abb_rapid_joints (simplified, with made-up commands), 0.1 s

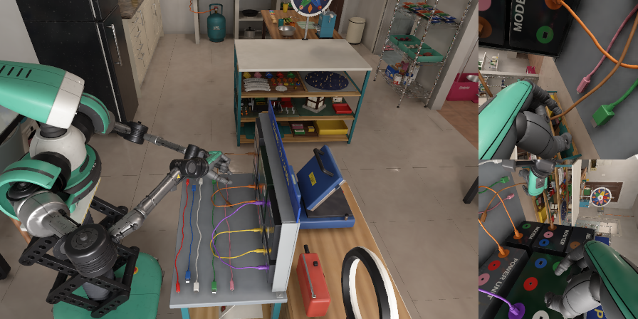R joints 100 47 -89 106 73 -37 -38, 592 -39 1082, 76 1 -65, -1 100 0, 17, tips 15 25 125, 15 70 126, 7 44 74, -10 40 66, -21 39 60. L joints 34 40 -41 101 0 -84 27, 545 308 834, 0 58 -82, -100 -1 0, 17, tips 15 -24 124, 15 -70 125, 6 -43 73, -10 -41 67, -22 -40 61. Torso joints 262. Base. Camera 568 -888 1840, 5 78 -62, 100 -5 2
T_ROB_R: MoveAbsJ [100.0,46.5,-88.6,106.0,72.9,-37.0,-38.3], v10, fine, tool0;
T_ROB_R: g_MoveTo 17.2;
T_ROB_R: Set_thumb [15.2,24.8,124.5];
T_ROB_R: Set_index [14.8,70.1,126.1];
T_ROB_R: Set_middle [6.6,43.8,74.1];
T_ROB_R: Set_ring [-9.7,40.0,65.8];
T_ROB_R: Set_little [-21.1,39.3,59.5];
T_ROB_L: MoveAbsJ [34.0,40.0,-41.0,101.3,-0.1,-84.1,26.8], v10, fine, tool0;
T_ROB_L: g_MoveTo 17.2;
T_ROB_L: Set_thumb [15.0,-24.2,124.2];
T_ROB_L: Set_index [15.2,-69.7,125.4];
T_ROB_L: Set_middle [6.3,-43.2,73.2];
T_ROB_L: Set_ring [-10.0,-40.5,67.1];
T_ROB_L: Set_little [-21.6,-39.5,61.1];
Set_torso [262.3];
Set_base [0.0,0.0,0.0];

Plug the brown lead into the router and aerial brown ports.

T_ROB_R: g_MoveTo 17.1;
T_ROB_R: Set_thumb [14.9,24.4,124.1];
T_ROB_R: Set_index [15.1,70.3,126.0];
T_ROB_R: Set_middle [6.6,43.8,74.2];
T_ROB_R: Set_ring [-9.8,40.0,64.9];
T_ROB_R: Set_little [-21.7,39.2,58.9];
T_ROB_L: MoveAbsJ [34.8,39.3,-41.0,102.3,0.0,-86.0,26.2], v50, fine, tool0;
T_ROB_L: g_MoveTo 17.0;
T_ROB_L: Set_thumb [15.4,-24.3,124.4];
T_ROB_L: Set_index [15.7,-68.6,125.6];
T_ROB_L: Set_middle [6.3,-43.3,74.1];
T_ROB_L: Set_ring [-10.0,-40.5,66.8];
T_ROB_L: Set_little [-21.5,-39.5,60.6];
